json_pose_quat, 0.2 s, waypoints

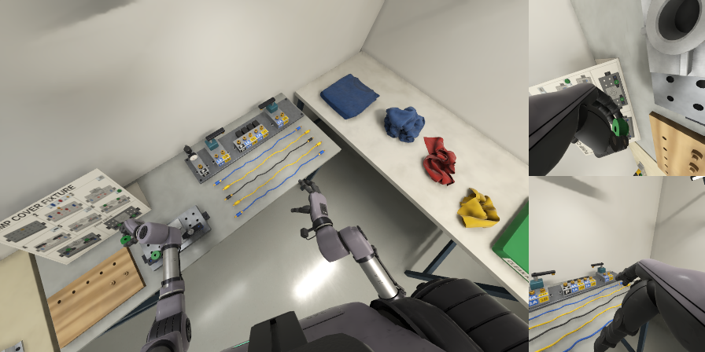R 342 -196 1090, 57 32 -75, 75 -57 33, 96, tips 15 -12 123, 26 105 124, 5 106 125, -16 106 122, -40 102 103. L 406 527 977, -28 88 -39, -92 -12 37, 29, tips 14 -24 124, 22 -67 125, 5 -68 126, -12 -43 55, -28 -40 51. Base. Camera 213 -17 1765, 35 -11 -93, -30 -95 0
{"right": {"position": [0.342, -0.196, 1.090], "rotation": [0.003, 0.815, 0.462, 0.351], "gripper": 0.096, "thumb": [0.015, -0.012, 0.123], "index": [0.026, 0.105, 0.124], "middle": [0.005, 0.106, 0.125], "ring": [-0.016, 0.106, 0.122], "little": [-0.040, 0.102, 0.103]}, "left": {"position": [0.406, 0.527, 0.977], "rotation": [0.227, -0.558, 0.622, 0.501], "gripper": 0.029, "thumb": [0.014, -0.024, 0.124], "index": [0.022, -0.067, 0.125], "middle": [0.005, -0.068, 0.126], "ring": [-0.012, -0.043, 0.055], "little": [-0.028, -0.040, 0.051]}, "base": [0.000, 0.000, 0.000]}

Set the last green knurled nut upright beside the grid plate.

{"right": {"position": [0.342, -0.197, 1.090]}, "left": {"position": [0.426, 0.513, 0.977], "rotation": [0.231, -0.621, 0.598, 0.451], "gripper": 0.014, "thumb": [0.016, -0.046, 0.118], "index": [0.021, -0.056, 0.122], "middle": [0.005, -0.056, 0.121], "ring": [-0.012, -0.042, 0.056], "little": [-0.027, -0.040, 0.051]}}
